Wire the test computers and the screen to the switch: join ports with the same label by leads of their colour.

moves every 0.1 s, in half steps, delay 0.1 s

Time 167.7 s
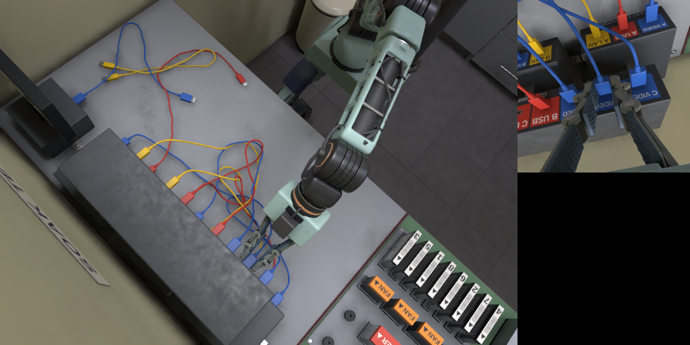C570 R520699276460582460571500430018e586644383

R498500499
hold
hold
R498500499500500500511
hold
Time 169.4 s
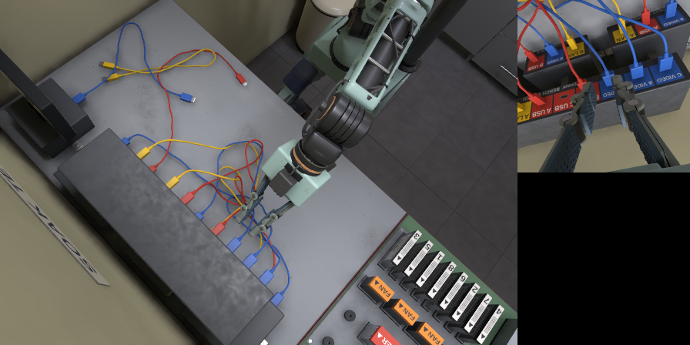C570 R516690294458582462567500426024e590635395

R440516583500510500500
R439516584500510500500
R437516583502510501500
R440514583502510501500
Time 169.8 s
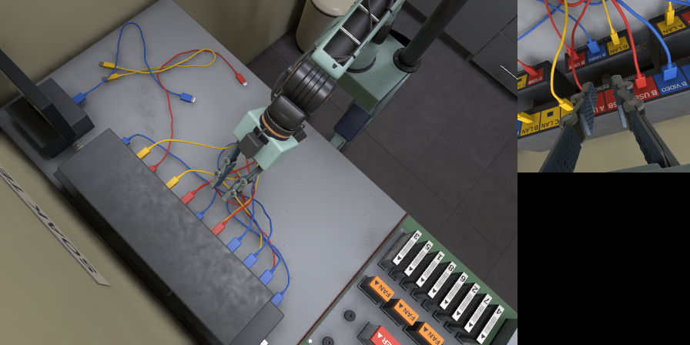C570 R502694312455582464562500422024e588630405

R439516584501510498500
R437516583500508500500
R437516583500508500500
R440518583500510500500
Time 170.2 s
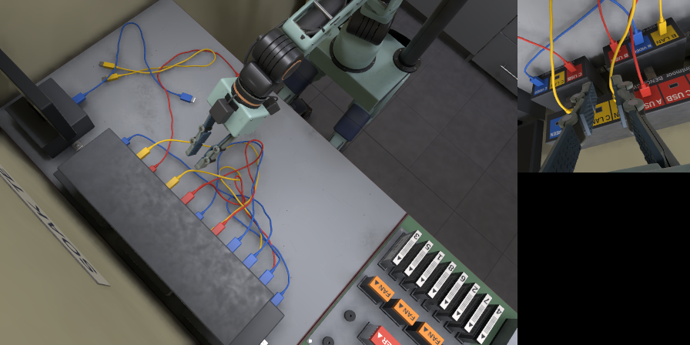C570 R489697330453582467557500418024e586628411

R437516583502510501500
R439516584502510501500
R439516584500510500500
R440516583500508500500
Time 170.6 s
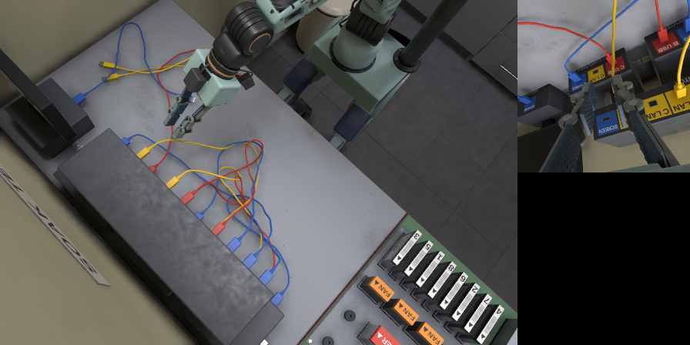C570 R476701349451582471551500414024e583628415

R438516582500508500500
R437516583500510500500
R436516585502510501500
R440516583502510501500
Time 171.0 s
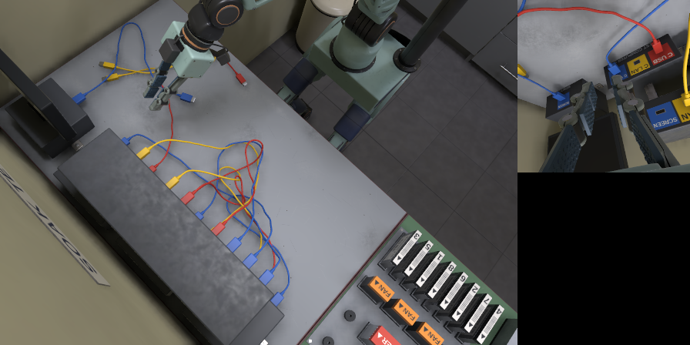C570 R462704367449582474545499411024e578628417

R439516584500510500500
R439516584500508500500
R438516582502508501500
R440516583502510501500
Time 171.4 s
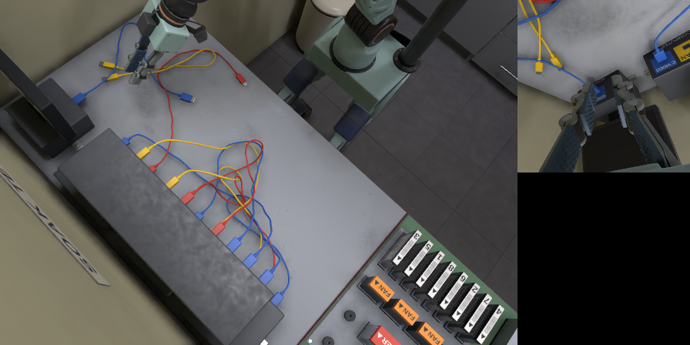C570 R449708385448582478539500408024e570631419

R440520575499510502500
R442528562499508502500
R450536539502506501500
R456544516502504501500
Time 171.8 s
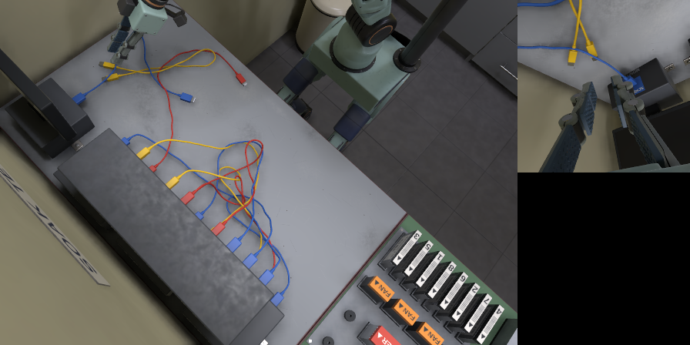C570 R436713400446582481533500406024e561635421

R464544500
R477534494
R488518497
hold
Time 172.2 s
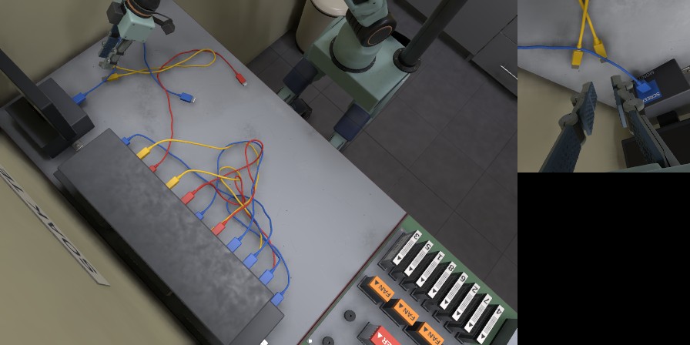C570 R430721400446582482532500405024e552640419

hold
hold
R501500498
hold
R501500498
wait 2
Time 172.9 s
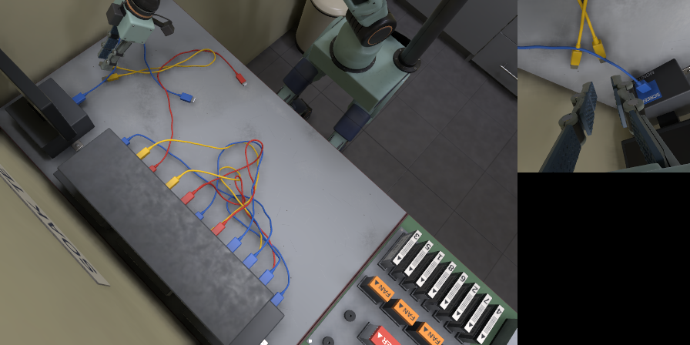C570 R429722400446582482532500405024e552640419

hold
R500506507500518500500
R499514516500536500500e511508452
R499522519500548500500
R497522522500554500500
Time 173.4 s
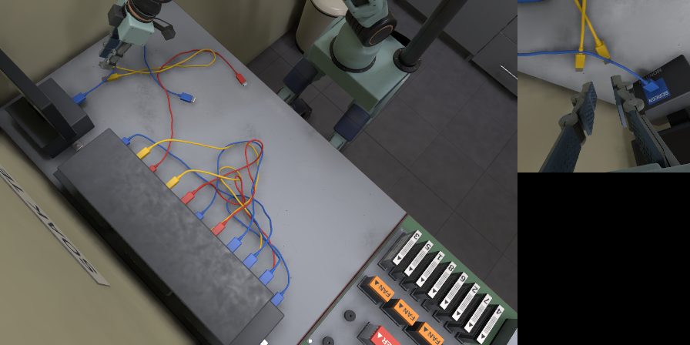C570 R429723402444582489520500402024e553641414

R494526523500550500500
R488530518500542500500
R478540514500524500500
R476544508
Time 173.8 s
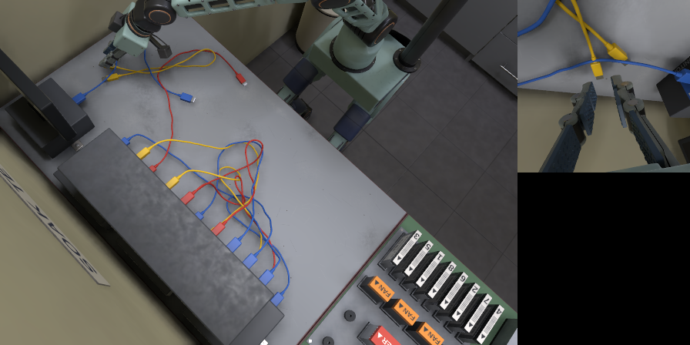C570 R427730407444582510482500402024e551650400

R483538508
R496526499
R507512497
R517504497
